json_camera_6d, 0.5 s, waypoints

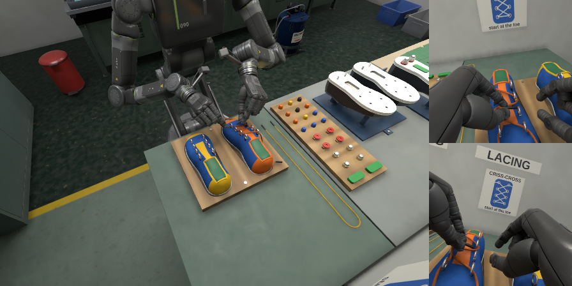R 27 -60 673, 68 72 15, 9 12 -99, 3, tips 15 33 124, 15 60 126, 6 44 74, -10 41 65, -21 39 59. L 92 -79 683, -29 90 31, -54 -43 73, 0, tips 15 -38 125, 16 -54 126, 7 -44 66, -10 -42 58, -22 -41 53. Base. Camera 604, -4 -60 -80
{"right": {"position": [0.027, -0.060, 0.673], "rotation": [0.730, -0.683, -0.014, 0.094, 0.121, -0.988], "gripper": 0.003, "thumb": [0.015, 0.033, 0.124], "index": [0.015, 0.060, 0.126], "middle": [0.006, 0.044, 0.074], "ring": [-0.010, 0.041, 0.065], "little": [-0.021, 0.039, 0.059]}, "left": {"position": [0.092, -0.079, 0.683], "rotation": [-0.790, -0.040, -0.611, -0.541, -0.425, 0.726], "gripper": 0.000, "thumb": [0.015, -0.038, 0.125], "index": [0.016, -0.054, 0.126], "middle": [0.007, -0.044, 0.066], "ring": [-0.010, -0.042, 0.058], "little": [-0.022, -0.041, 0.053]}, "base": [0.000, 0.000, 0.000]}

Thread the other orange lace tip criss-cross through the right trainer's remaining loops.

{"right": {"position": [0.028, -0.060, 0.674], "rotation": [0.731, -0.682, -0.016, 0.094, 0.124, -0.988], "gripper": 0.004, "thumb": [0.015, 0.033, 0.124], "index": [0.015, 0.059, 0.126], "middle": [0.006, 0.044, 0.073], "ring": [-0.010, 0.041, 0.065], "little": [-0.021, 0.039, 0.059]}, "left": {"position": [0.092, -0.065, 0.691], "rotation": [-0.806, -0.013, -0.592, -0.533, -0.421, 0.734], "gripper": 0.000, "thumb": [0.016, -0.047, 0.123], "index": [0.017, -0.047, 0.123], "middle": [0.007, -0.044, 0.065], "ring": [-0.011, -0.042, 0.058], "little": [-0.022, -0.041, 0.053]}, "base": [0.000, 0.000, 0.000]}
